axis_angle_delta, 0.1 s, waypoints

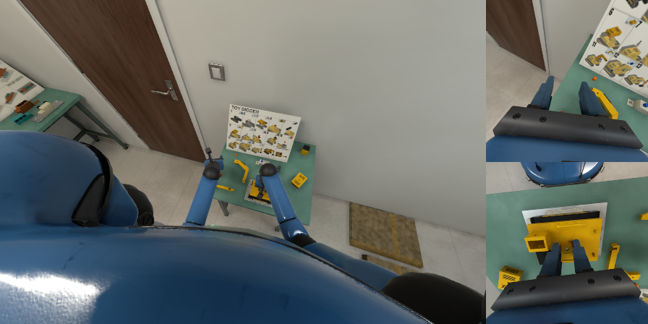R 429 -3 74, 1 0 -100, -9 100 0, 25. L 511 295 136, 71 26 -65, 35 -94 0, 50. Base. Camera 94 18 933, 48 13 -87, 27 -96 0

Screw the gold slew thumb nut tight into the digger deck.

right position: 0.0 0.0 0.0; rotation: -0.01 0.00 1.00 14.8
left position: 0.0 0.0 0.0; rotation: 0.03 -0.03 -1.00 0.5
base: -0.1 0.0 0.0
